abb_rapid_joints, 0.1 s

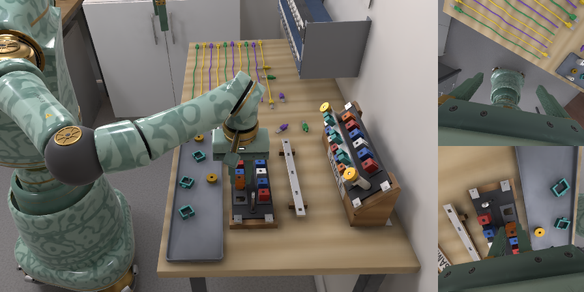R joints 93 70 -77 88 123 -113 -20, 526 -466 59, -1 0 -100, -96 27 1, 22. L joints 136 21 -99 101 -94 106 -136, 457 48 228, 0 0 -100, 0 -100 0, 110. Torso joints 205. Camera 360 -968 625, 18 72 -67, 96 -27 -4
T_ROB_R: MoveAbsJ [92.8,69.7,-77.0,87.8,122.7,-112.6,-19.6], vmax, fine, tool0;
T_ROB_R: g_MoveTo 21.6;
T_ROB_L: MoveAbsJ [136.1,20.6,-99.1,101.4,-94.0,105.5,-135.7], vmax, fine, tool0;
T_ROB_L: g_MoveTo 110.0;
Set_torso [205.0];

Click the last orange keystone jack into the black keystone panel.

T_ROB_R: MoveAbsJ [92.2,69.7,-76.9,87.8,122.2,-111.9,-20.4], vmax, fine, tool0;
T_ROB_R: g_MoveTo 0.4;
